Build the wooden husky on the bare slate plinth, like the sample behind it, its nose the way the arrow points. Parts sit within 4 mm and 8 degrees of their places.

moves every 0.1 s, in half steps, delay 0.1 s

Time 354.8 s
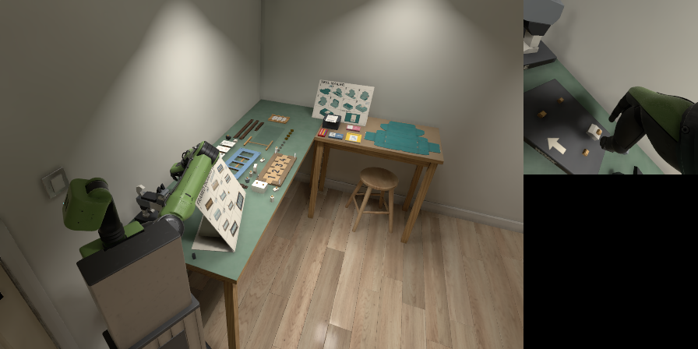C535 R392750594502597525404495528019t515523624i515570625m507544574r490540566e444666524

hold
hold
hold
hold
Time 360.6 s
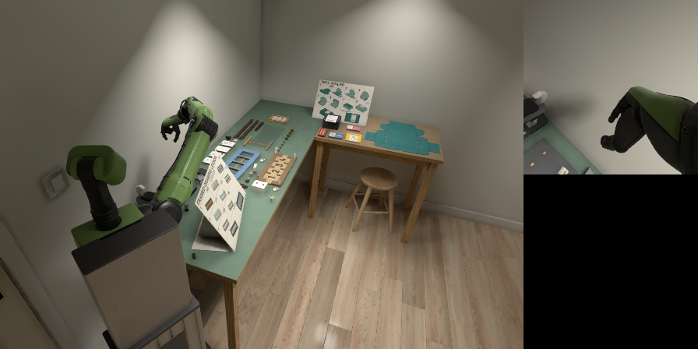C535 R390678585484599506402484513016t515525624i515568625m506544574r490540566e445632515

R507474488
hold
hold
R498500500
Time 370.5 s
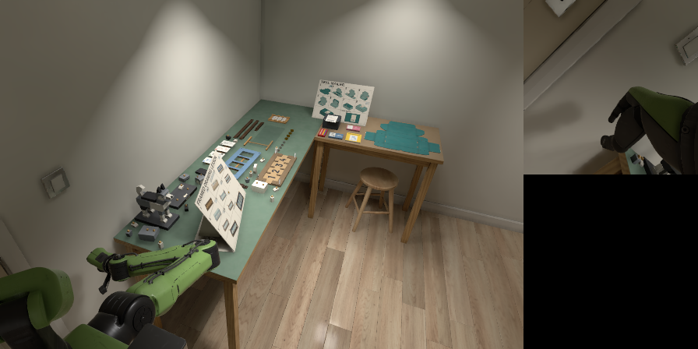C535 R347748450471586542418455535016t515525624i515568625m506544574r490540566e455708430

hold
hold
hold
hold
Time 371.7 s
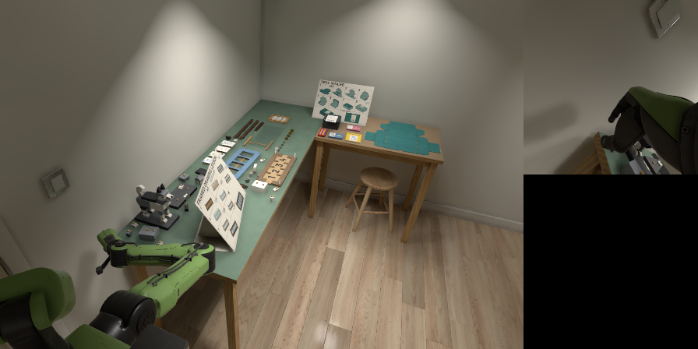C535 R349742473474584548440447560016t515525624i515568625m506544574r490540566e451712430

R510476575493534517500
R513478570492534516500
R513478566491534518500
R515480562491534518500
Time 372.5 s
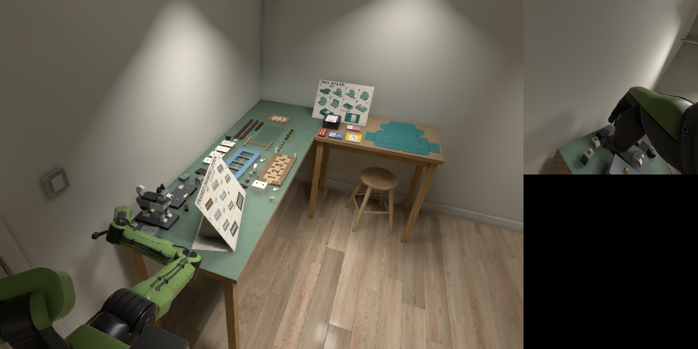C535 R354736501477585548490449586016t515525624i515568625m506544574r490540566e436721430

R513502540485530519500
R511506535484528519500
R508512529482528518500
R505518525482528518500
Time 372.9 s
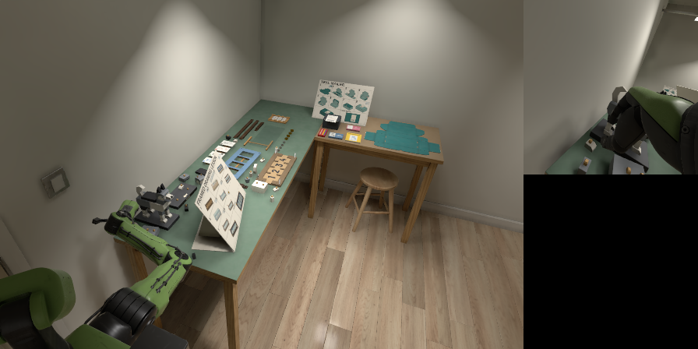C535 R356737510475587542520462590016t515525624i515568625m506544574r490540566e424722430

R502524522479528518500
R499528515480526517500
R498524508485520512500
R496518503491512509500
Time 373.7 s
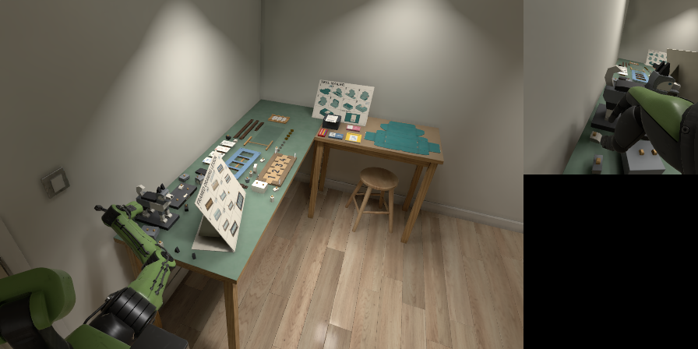C535 R355744514470590532545483588016t515525624i515568625m506544574r490540566e414722429

hold
hold
R503500499
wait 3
R489522521492498498500
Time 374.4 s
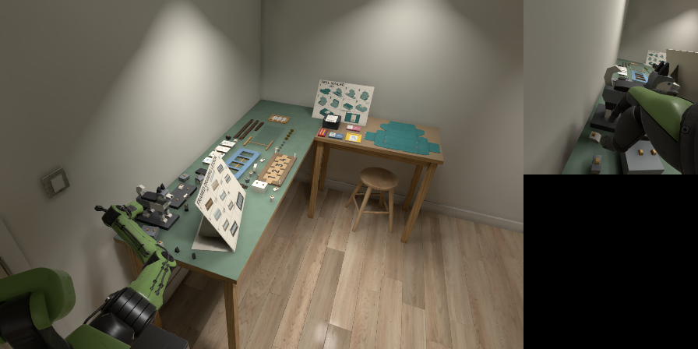C535 R355744514470590532545483588016t515525624i515568625m506544574r490540566e414723429

R479544541485494499500
R474558545491492504500
R482556540501494512500
R492534523503496511500
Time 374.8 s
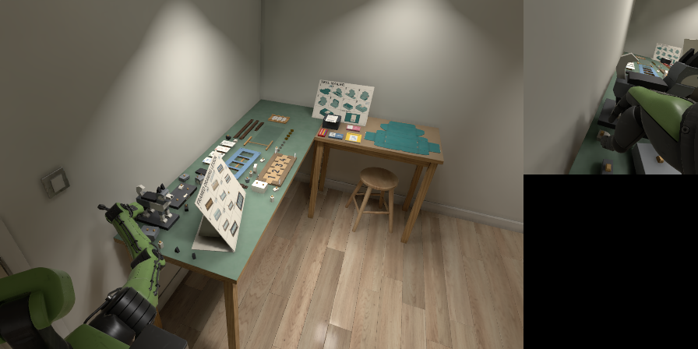C535 R351753521468591525541490590016t515525624i515568625m506544574r490540566e405720429

R498510508
hold
R500500500
hold
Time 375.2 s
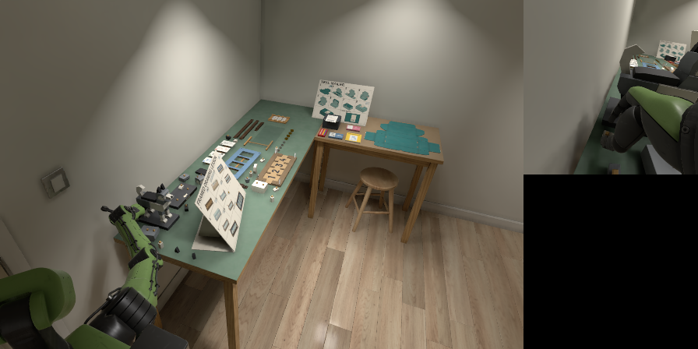C535 R350756523464590526541490591016t515525624i515568625m506544574r490540566e403719429

R500502500
R501510498
R501520498499500502500
R503524499
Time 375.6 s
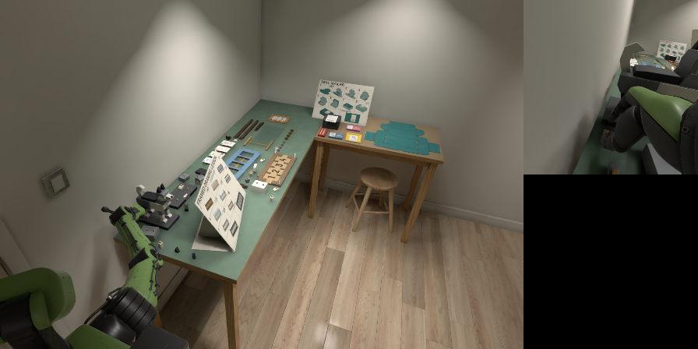C535 R351758523464590526541490591016t515525624i515568625m506544574r490540566e403720429

R500520500501500503500
R500516500
R500512500
R499510497502500501500
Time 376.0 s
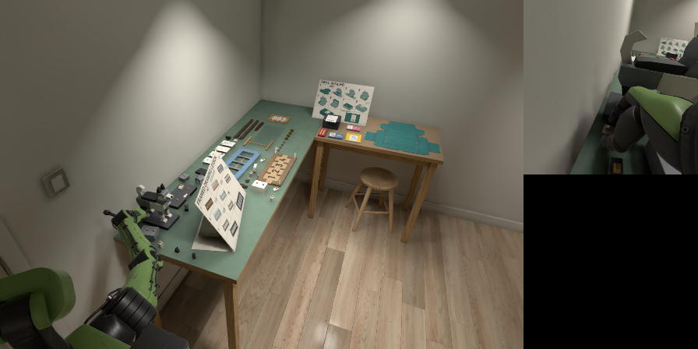C535 R351762523463589526541491591016t515525624i515568625m506544574r490540566e403720428

R497510496
R499506497500500500500
R498502499500500500500
hold
hold
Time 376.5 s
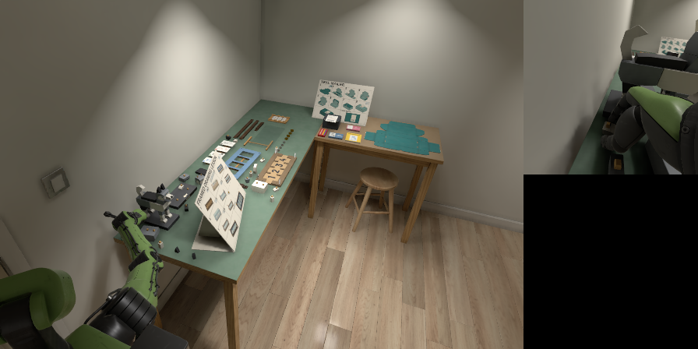C535 R350763523462589526540491591015t515525624i515568625m506544574r490540566e403721428

Rt500503500i500497500
Ri500496500
Rt500504500i500496500
Ri500496500
Rt500503500i500496500
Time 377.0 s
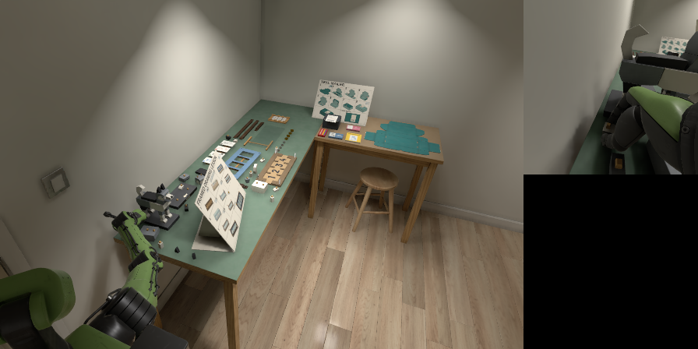C535 R350763523462589526540491591011t516528624i516565625m506544574r490540566e403721428

Rt499503500i500496500
Ri500495500
R502500501t499501500i500498499
Rt500505499i501494498m500500498r500500499
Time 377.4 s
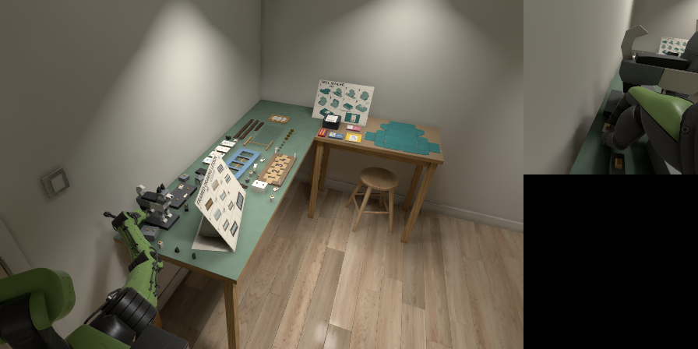C535 R350763523462589526540491591008t516530624i516562626m506544574r490540566e403721428

Rt500509498i501491497m501500497r500500497
Rt500506499i500496499
R500498500m500500497r500500497
R500496500499500497500m500500497r500500497
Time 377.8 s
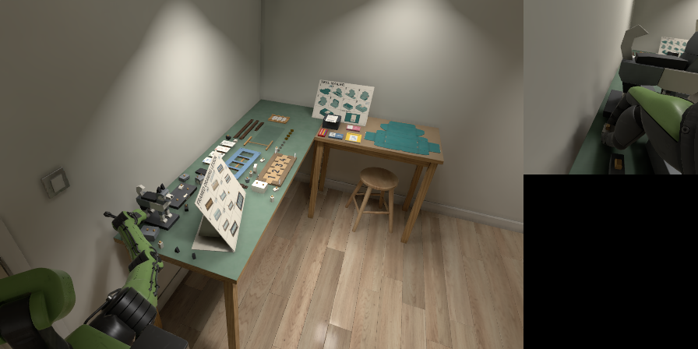C535 R350763523462589526540491591007t516530624i515561625m507544571r490540563e403721428

R500488500m500500497
R498476499m500500497r500501498
R498456499501502498500
R502442496501504498500
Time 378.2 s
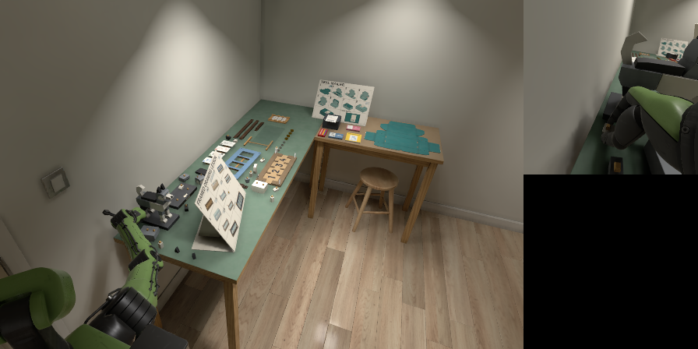C535 R350760523463589526541491591007t516530625i515561625m507544568r490541560e403720428

R509442482502508496500
R518450464504510497500
R521456455504512497500i501495499
R520458456502510496500t500507498i501494498m500500499r500501499
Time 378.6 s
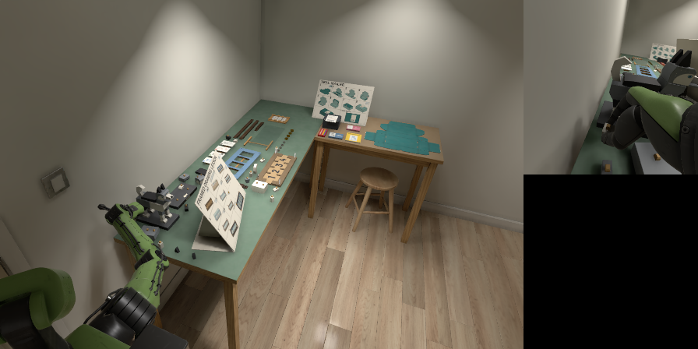C535 R353748518467589530546488588007t515530625i515561625m506544567r490541560e408721429

R512474472502506496500t500508498i501493498m500500498r500501498
Rt500509497i501492497m500500497
Rt501508498i501493498r500501498
R498500499t501504499i501496499r500500499
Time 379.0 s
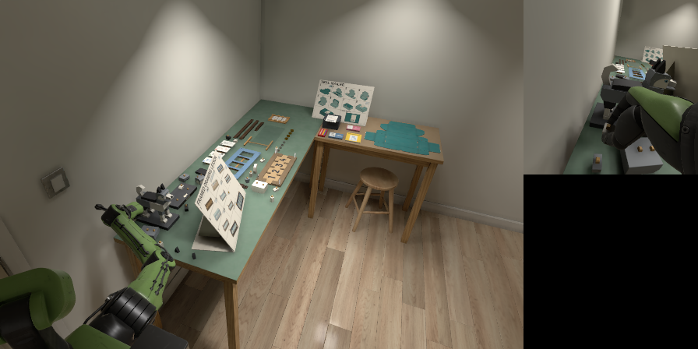C535 R356744514469590532549486586007t515531624i515561625m507544565r490542558e413722429

Rm500500501r500500501
hold
R500496500m500500502
R503476499500504500500
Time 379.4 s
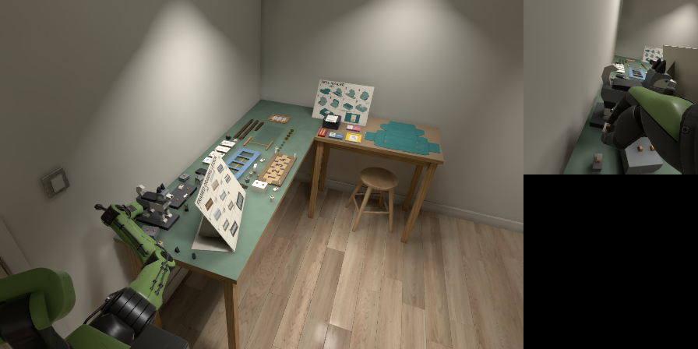C535 R355744513469590532549486586007t516530624i516562625m507544565r490542559e413722429

R505448494500508500500
R511420488500510500500
R517406484501510498500
R526402484504510497500
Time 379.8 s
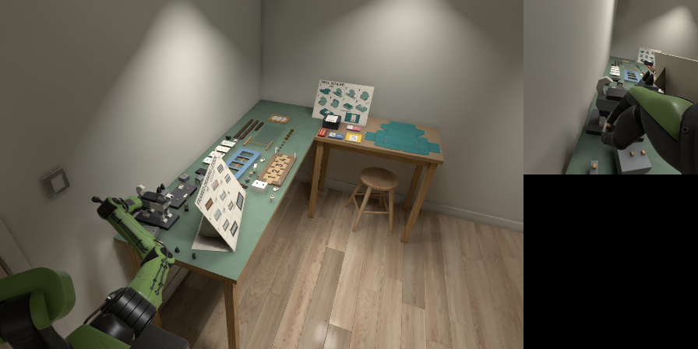C535 R357731512471590534554486583007t516530624i516562625m507544566r490542559e413719431

R533406484505510496500
R541408483505508494500t500505499i500495499r500499501
R546410481507506490500t500507498i500494498r500499500
R552414482509504487500t500505499i500495499m500500499r500500499
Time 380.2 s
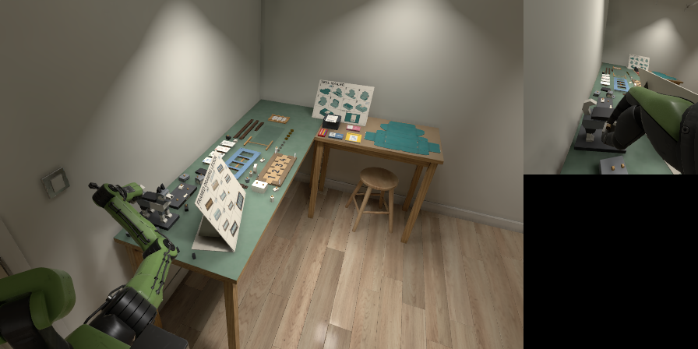C535 R365711509476589539558481579007t516530624i516562625m507544566r490542559e415713434

R557416482508504484500r500500499
R558418479509504482500t501504499m500501500
R555422477511502483500m500500501r500500501
R542440479509502487500
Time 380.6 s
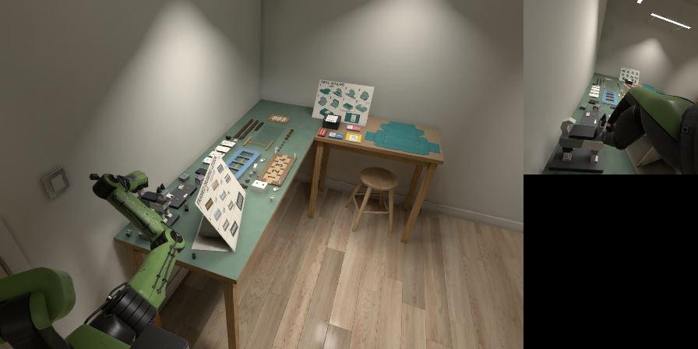C535 R377694505488588546557469576007t516530624i515562626m507544566r490542558e422705438

R530462486506502489500
R515482492
hold
hold
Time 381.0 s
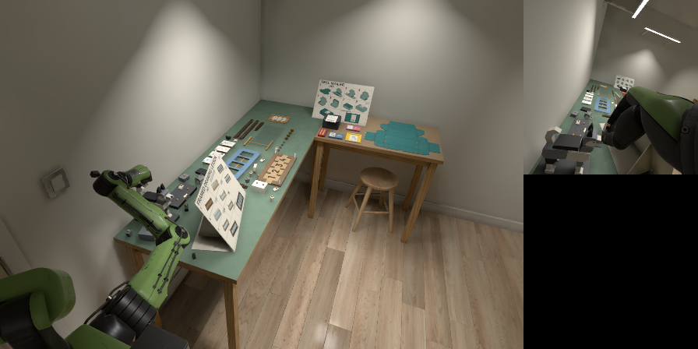C535 R383686502493587549556463574007t516530624i515562626m507544566r490542559e426700439

hold
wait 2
B494500498
B484500496
B471500492
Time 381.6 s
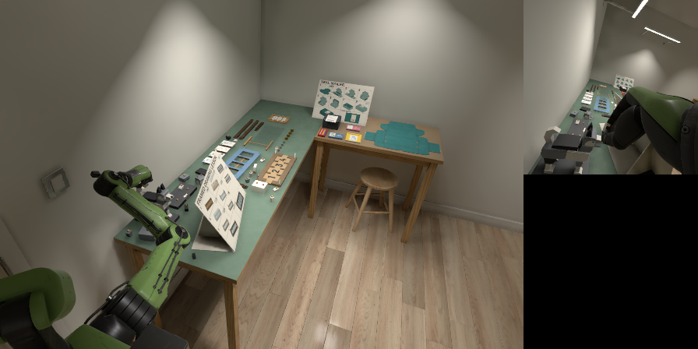C535 R384687502494587549556463574007t516530624i515562626m507544566r490542559e427700439

B460500489
B451501486
B444501484
B438501483
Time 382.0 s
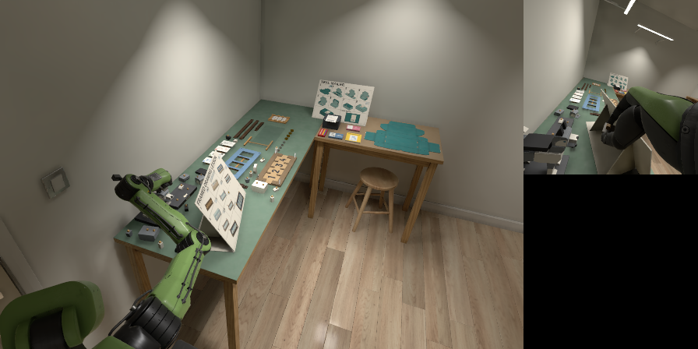C535 R408686496495587549559463572007t516530624i515562626m507544566r490542559e445700433

B434501483
B432501482
B433501482
B436501483
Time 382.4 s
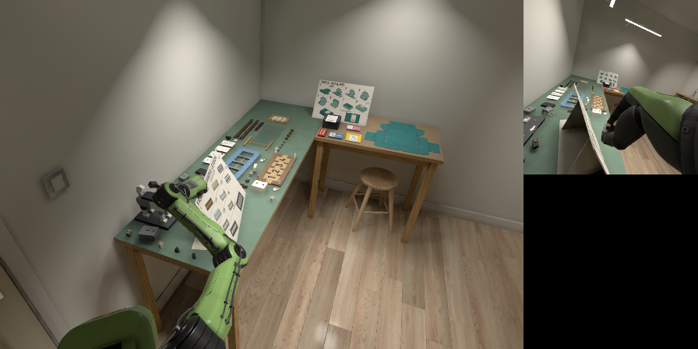C535 R443686486498587549562463569007t516530624i515562626m507544566r490542559e477700420

B442501484
B450501486
Rt499505499 B458501488
B469500492
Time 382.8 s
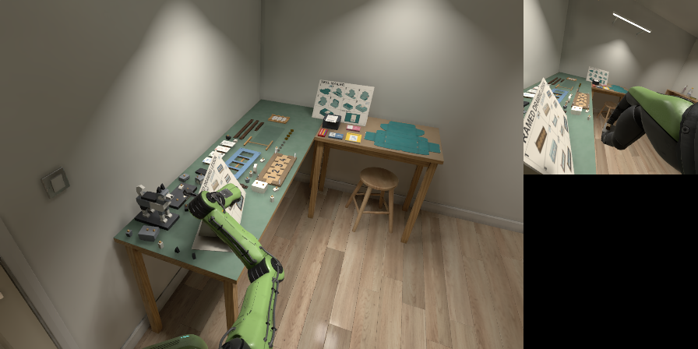C535 R474686475500587549566463566007t516530624i515562626m507544566r490542559e505700408

B480500496
hold
hold
hold
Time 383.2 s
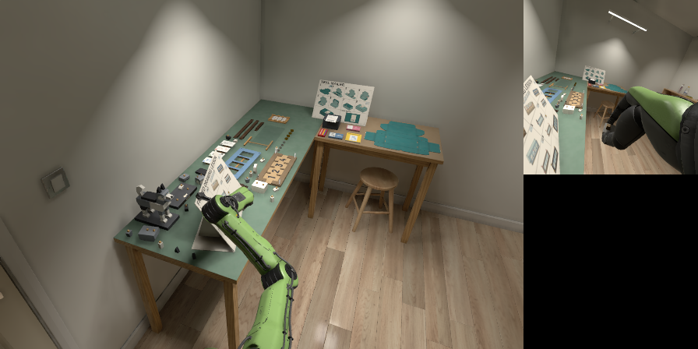C535 R482686472500587549566463565007t515530624i515562626m507544566r490542559e515700403

R489522507499500502500 B499500500
R482544509500500506500
R472570514499500510500
R465584515496502511500
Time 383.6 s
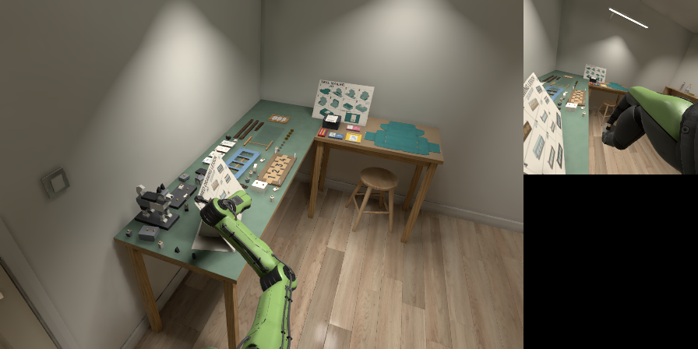C535 R478695473497587549568466565007t515530624i515562626m507544566r490542559e514704402

R465594516496502511500
R469594510496502511500
R473594505495504513500
R476594502494504513500
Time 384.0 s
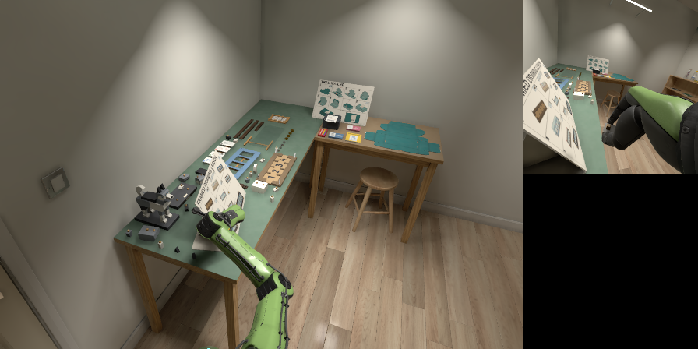C535 R471715476490588546572474565007t515530624i515562626m507544566r490542559e512713399

R477596499494504513500
R480598495494504513500t502505499
R484598492494506513500
R487598489494506513500
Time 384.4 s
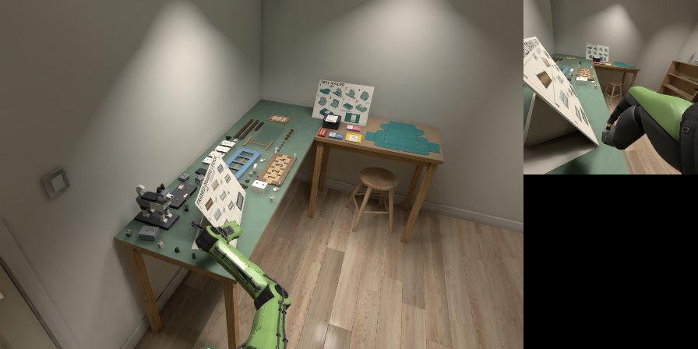C535 R467733475485589543576482563007t515530624i515562626m507544566r490542559e511719396

R491598484494506511500
R493594483494506511500
R496572486495506509500
R498548489496504505500
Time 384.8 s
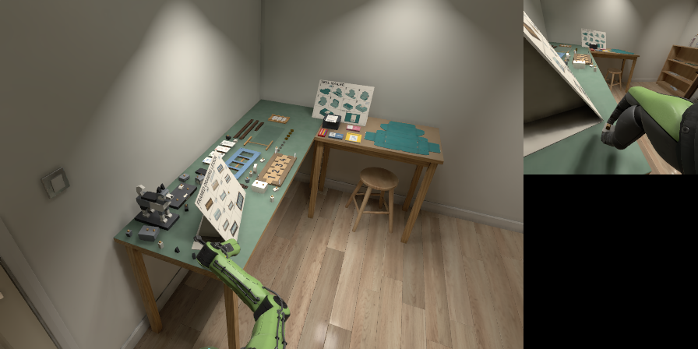C535 R466754472480590540580491560007t516530624i515562626m507544566r490542559e511727391

R498522493
hold
Rt500505499
hold
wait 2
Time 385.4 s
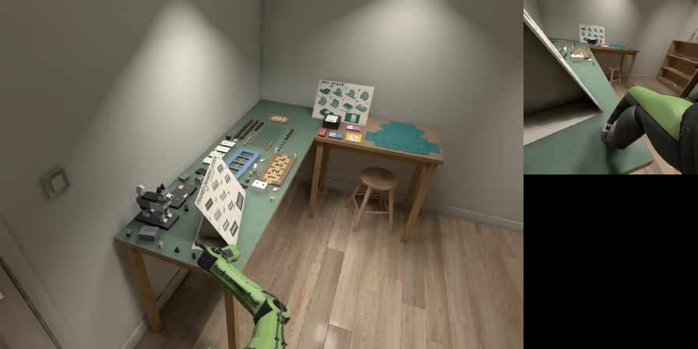C535 R465758471479590539580493559007t516530624i515562626m507544566r490542559e511729389

R498500499
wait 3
R503510503500500500500
R507520504
R508522503500498500500t499505499
R504518501
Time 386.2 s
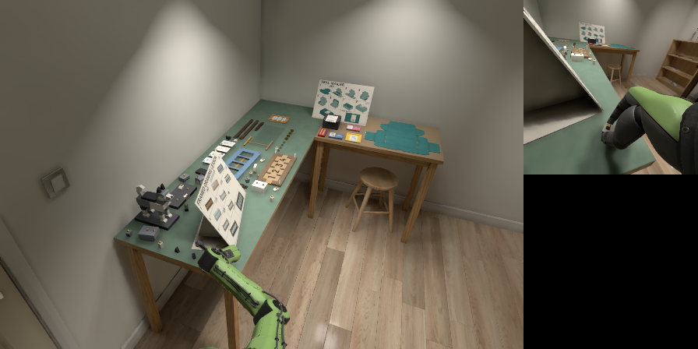C535 R466761472479590539580494559007t516530624i515562626m507544566r490542559e511730388

R500512500
R498508499
R500504500
hold
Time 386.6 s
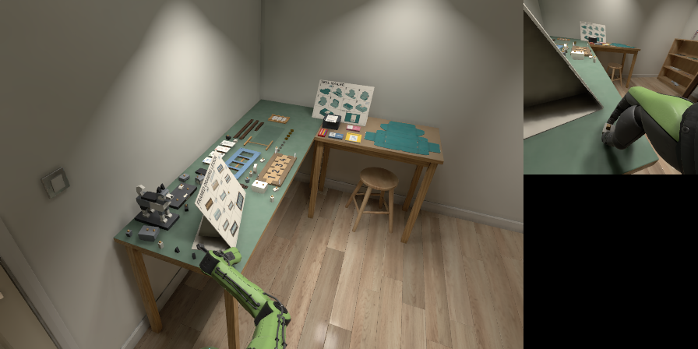C535 R466763472478590538580494560007t515530624i515562626m507544566r490542559e511731388

hold
hold
Rt500502499i500498499
Rt500499500i500499500
Rt500498500i500501500
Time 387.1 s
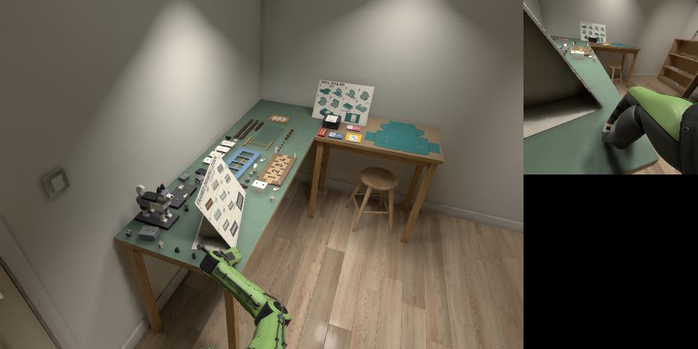C535 R466763472478590538580494560008t515530624i515562626m507544566r490542559e511731388

Rt500497500i500503500
Rt500496500i500504500
Rt500494500i499508500m500500502r500499502
Rt500496500m500500505r500499504
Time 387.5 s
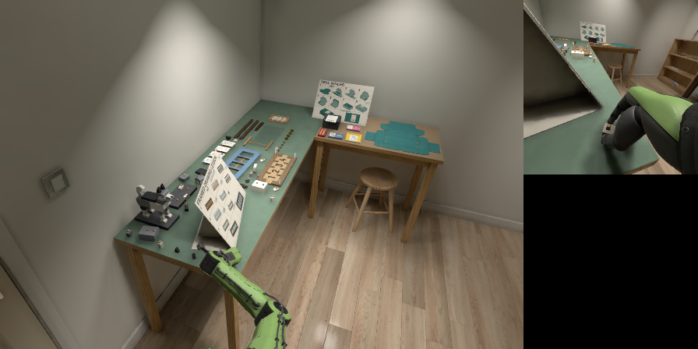C535 R466763472478590538580494560015t515525624i515567626m507544567r490542560e511731388

Ri500504500m500500505r500499505
Rm499500505r500499504
Rm499500502
R501496498m500500502r500500502
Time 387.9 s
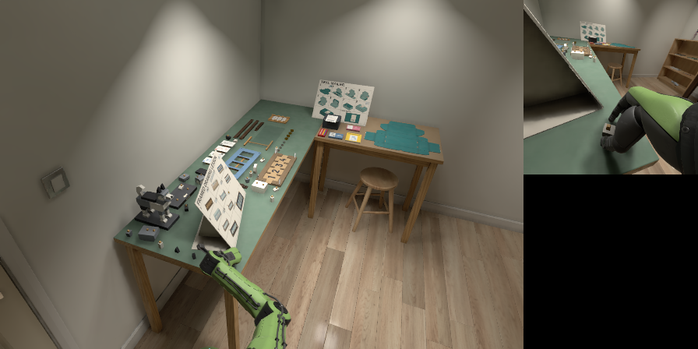C535 R466763472478590538580494560019t515523624i515571626m506544572r490540565e511731388

R501490496500502500500
R503480492503504499500r500500501
R506472489503504499500m500500501
R507468486501506496500
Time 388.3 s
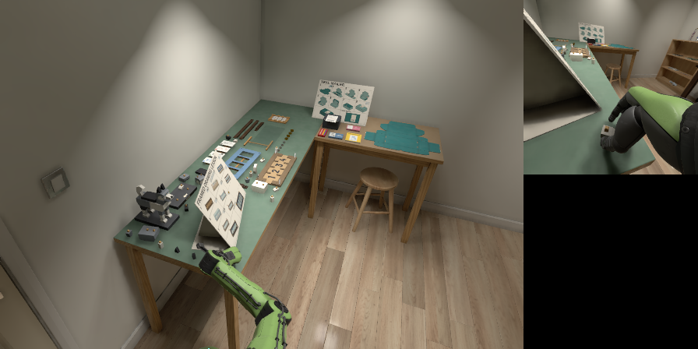C535 R467759470479589540581492558019t515523624i515571626m507544574r490540566e513730388

R508468484501506496500
R504474489
R502486494501502498500
hold
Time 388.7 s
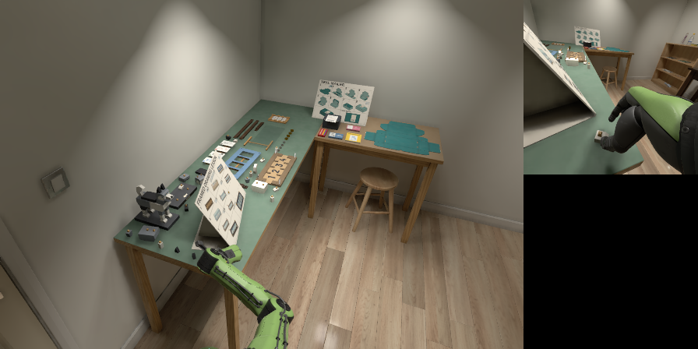C535 R468754468482589541582491556019t515523624i515571626m506543574r490540566e514729389

R500500500
hold
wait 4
R498498499503492497500t501498500i500501500
R496494501504482493500
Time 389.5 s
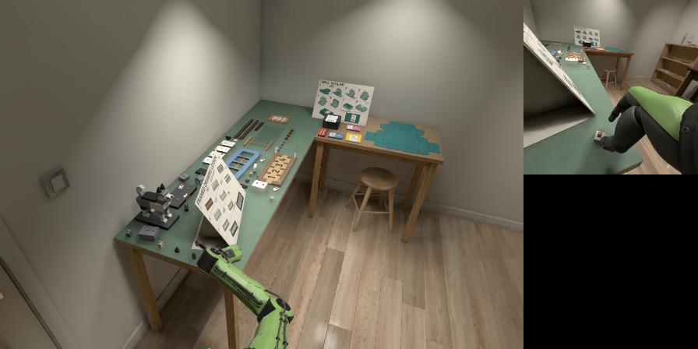C535 R468754468482589541582490556019t515523624i515571626m506543574r490540566e514728389

R492488499506474489500t500498500
R488486498507468486500
R484486497508466484500
R483488494508466484500
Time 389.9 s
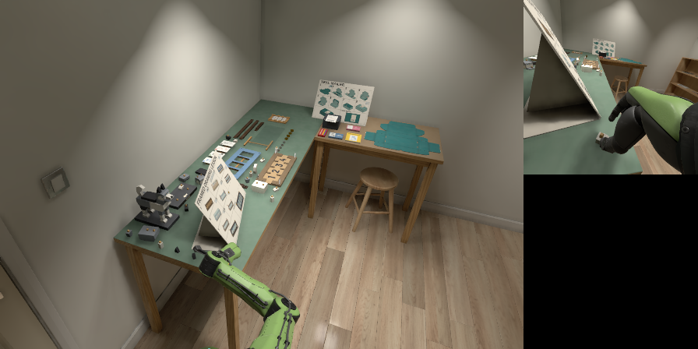C535 R466752468482589542565479573021t515521624i515572626m506544574r490540566e520727389

R482488490508466484500
R481488487508466484500
R479490487508466484500
R478490484508466484500
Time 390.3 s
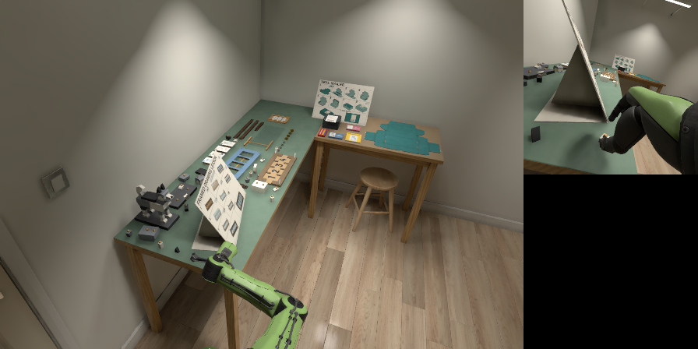C535 R463749466483589543545469583021t515521624i515572626m506544574r490540566e524725389

R477492481508466484500
R477492480508468484500
R476494477508468484500
R475494474508466484500
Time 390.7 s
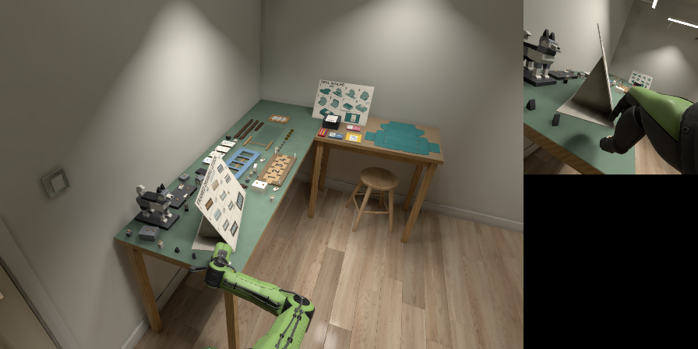C535 R458747462483588544520459589021t515521624i515572626m506544574r490540566e529722388

R474496472508466482500
R474498470508466482500
R473498468508468484500
R474500466508468484500
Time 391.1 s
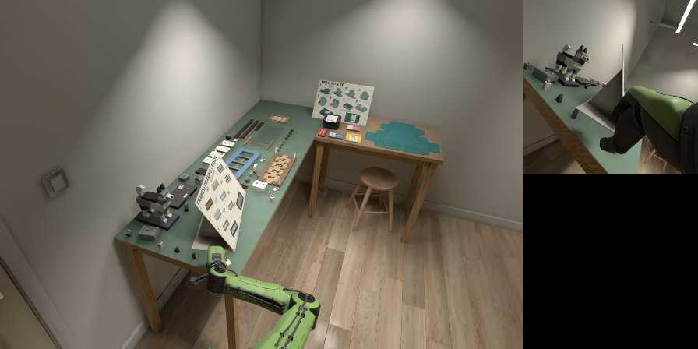C535 R453746456484588545492453588021t515521624i515572626m506544574r490540566e534719388

R474502464508466484500
R476502464508466484500
R477504462508466484500
R478504461508466484500
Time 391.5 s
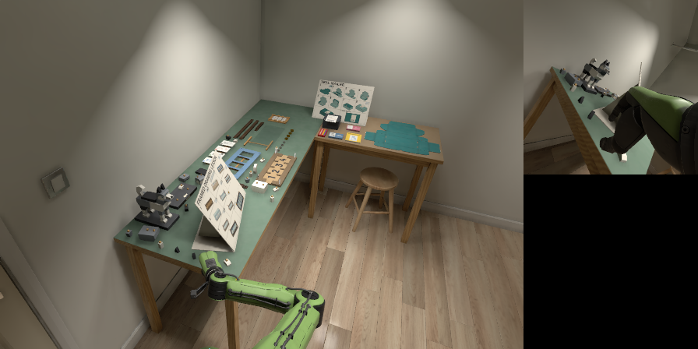C535 R448746449483587547465450579021t515521624i515572626m506544574r490540566e537716388

R478504461510466484500
R479506461509466486500
R481508464509466486500
R484508467509466486500
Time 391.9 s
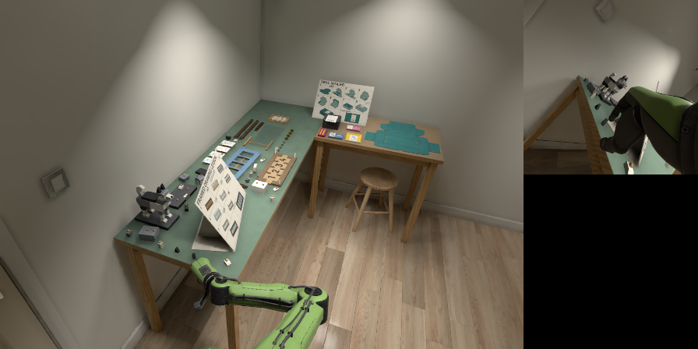C535 R443748440481585549439451562021t515521624i515572626m506544574r490540566e541711389

R487508470509466486500
R489506475509466486500
R491506484509466486500
R492508493508464488500
